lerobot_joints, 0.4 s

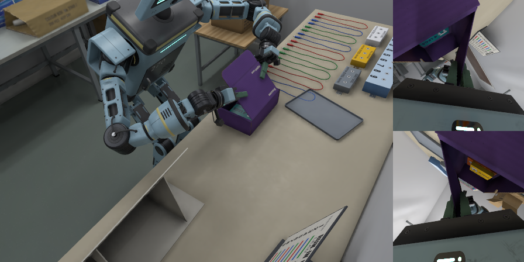R joints 91 43 -55 111 92 -40 -68, 552 -39 143, 30 90 -33, -72 -1 -69, 9. L joints 106 56 -75 111 117 -29 -85, 551 100 144, 31 -89 -33, 72 0 69, 8. Torso joints 316. Base. Camera 1016 -846 913, -46 52 -72, 79 61 -7
{"right_j1.pos": 90.5, "right_j2.pos": 42.5, "right_j3.pos": -54.6, "right_j4.pos": 110.6, "right_j5.pos": 92.1, "right_j6.pos": -40.2, "right_j7.pos": -67.8, "right_grip.pos": 8, "left_j1.pos": 105.7, "left_j2.pos": 56.5, "left_j3.pos": -74.7, "left_j4.pos": 111.4, "left_j5.pos": 117.0, "left_j6.pos": -28.9, "left_j7.pos": -84.9, "left_grip.pos": 8, "t1.pos": 315.9, "forward.pos": 0.0, "left.pos": 0.0, "turn_left.pos": 0.0}

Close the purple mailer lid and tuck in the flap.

{"right_j1.pos": 84.7, "right_j2.pos": 47.3, "right_j3.pos": -54.9, "right_j4.pos": 116.1, "right_j5.pos": 87.6, "right_j6.pos": -31.4, "right_j7.pos": -76.4, "right_grip.pos": 31, "left_j1.pos": 99.8, "left_j2.pos": 58.7, "left_j3.pos": -73.7, "left_j4.pos": 116.1, "left_j5.pos": 112.1, "left_j6.pos": -20.7, "left_j7.pos": -94.0, "left_grip.pos": 4, "t1.pos": 316.2, "forward.pos": 0.1, "left.pos": 0.0, "turn_left.pos": 0.0}
